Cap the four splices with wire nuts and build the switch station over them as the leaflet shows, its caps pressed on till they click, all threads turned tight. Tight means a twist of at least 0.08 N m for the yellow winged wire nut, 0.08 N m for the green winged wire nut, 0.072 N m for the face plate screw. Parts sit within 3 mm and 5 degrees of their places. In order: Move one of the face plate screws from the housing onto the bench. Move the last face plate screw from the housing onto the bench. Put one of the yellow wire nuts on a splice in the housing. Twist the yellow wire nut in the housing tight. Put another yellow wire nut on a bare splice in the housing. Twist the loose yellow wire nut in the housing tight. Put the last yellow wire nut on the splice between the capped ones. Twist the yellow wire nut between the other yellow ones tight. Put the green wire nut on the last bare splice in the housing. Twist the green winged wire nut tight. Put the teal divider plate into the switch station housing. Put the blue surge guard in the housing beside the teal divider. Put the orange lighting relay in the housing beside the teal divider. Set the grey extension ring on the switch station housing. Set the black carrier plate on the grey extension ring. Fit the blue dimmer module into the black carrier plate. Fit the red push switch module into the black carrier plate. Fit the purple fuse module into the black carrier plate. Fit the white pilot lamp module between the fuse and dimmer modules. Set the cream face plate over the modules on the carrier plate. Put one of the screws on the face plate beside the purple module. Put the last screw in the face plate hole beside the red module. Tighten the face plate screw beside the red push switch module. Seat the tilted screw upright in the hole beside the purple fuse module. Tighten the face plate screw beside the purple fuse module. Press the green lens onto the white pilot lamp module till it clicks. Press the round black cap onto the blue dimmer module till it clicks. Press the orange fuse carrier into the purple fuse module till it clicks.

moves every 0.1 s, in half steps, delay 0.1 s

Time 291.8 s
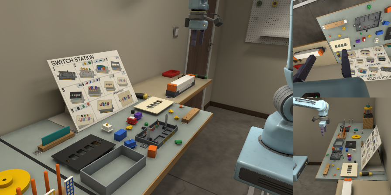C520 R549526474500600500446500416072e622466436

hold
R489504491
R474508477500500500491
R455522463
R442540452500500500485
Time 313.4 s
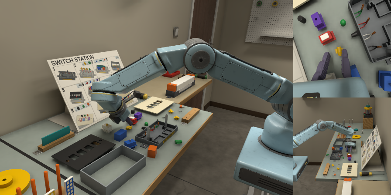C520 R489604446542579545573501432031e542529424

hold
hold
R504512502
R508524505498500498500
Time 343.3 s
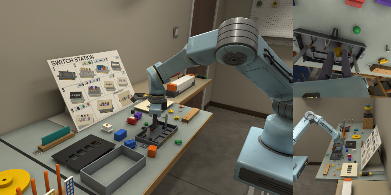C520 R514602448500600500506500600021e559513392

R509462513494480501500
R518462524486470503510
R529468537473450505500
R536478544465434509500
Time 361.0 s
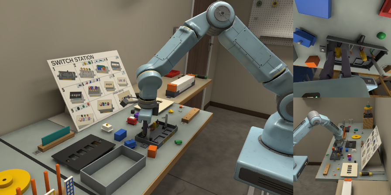C520 R505604433500600499511501599015e564500458

R502504500500536500497
R504504498500572500500
R504504498500598500500
R504502496500612500500
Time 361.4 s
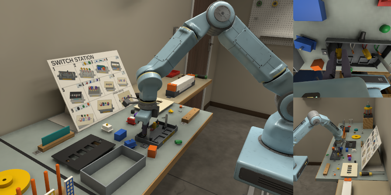C520 R505604433499600499545501589013e564499454

R504502496500618500500
R503502494500620500500e501486450
R501502494500616500500
R499502494500616500500
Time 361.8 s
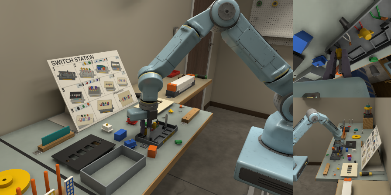C520 R506604432500600499597501525013e564496444

R499502494500618500500
R497502494500616500500
R494502495500616500500
R492502495500616500500
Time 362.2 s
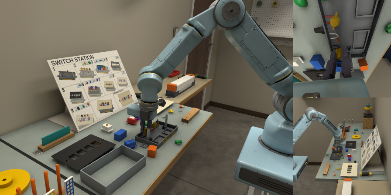C520 R506604430499600499581500442013e564495435

R492502497500616500500
R492502499500616500500e495506449
R490502501500618500500e495508447
R490500501498616500500e495510451
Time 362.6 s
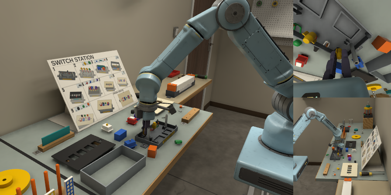C520 R505604430499600499508499400013e563496424

R492500503498614500500
R491500505500614500500
R493500507500618498500
R493500507500616500500
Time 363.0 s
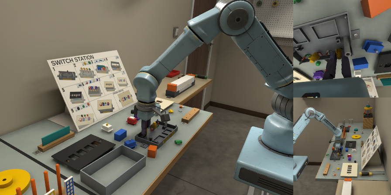C520 R503604430499600499430499429013e562498415

R495500508500616500500
R497500508500616500500
R499500508498618500500
R499500508498616500500
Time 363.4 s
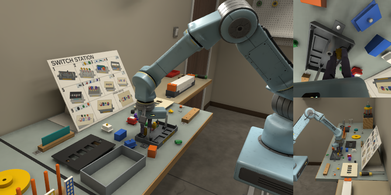C520 R503604431500600499400500507013e561502405

R501500508500616500500
R503500506500616500500
R503500506500616500500e495536447
R506500505500614500500
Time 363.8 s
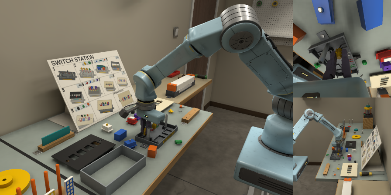C520 R504604433499600499442501581013e560508395

R504500502500606500500
R504500500498594500500
R502500500500556500500
R500500500500522500500
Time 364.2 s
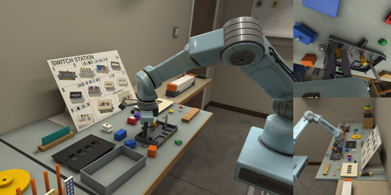C520 R505604433500600499511501599013e560515387

hold
hold
R500498502500498500505
R500494504500492500500
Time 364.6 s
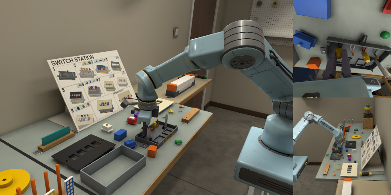C520 R505604433500600499515501599014e560515387

R498484504500460500500
R494476501502424500500
R492482499502402502500
R492494497500390502500
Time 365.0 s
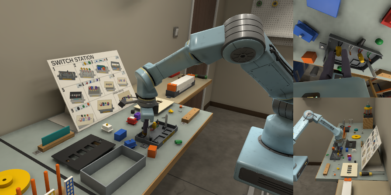C520 R504601434499600500476500597018e561508393

R492500497500386500500
R492500495500386500500
R495500491500386500500e504478539
R497500492502384500500
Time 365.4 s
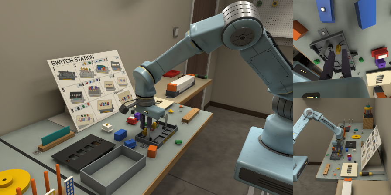C520 R502601433499600499411500546018e562502404

R499500490502384500500
R501500490500386500500
R503500492500384500500
R505500492500384500500
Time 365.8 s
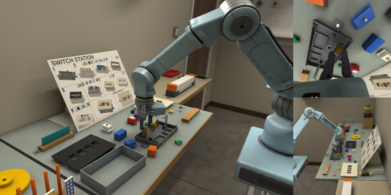C520 R502601431500600499407499462018e563498413

R507500493500384502500
R509500495500386502500
R508500497502386500500
R510500499502384500500
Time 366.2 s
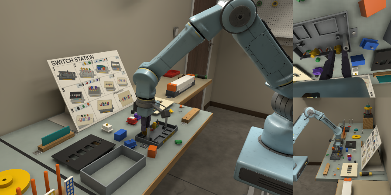C520 R504601429499600499469499405018e565495423

R510500501500384500500
R508500503500386500500
R508502503500384500500e504496537
R508500505500386500500
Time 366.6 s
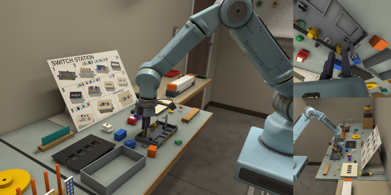C520 R505601430500600499553499415018e566493432

R507500507500384500500
R505500511500384502500
R501500510500386502500
R499500508500386500500
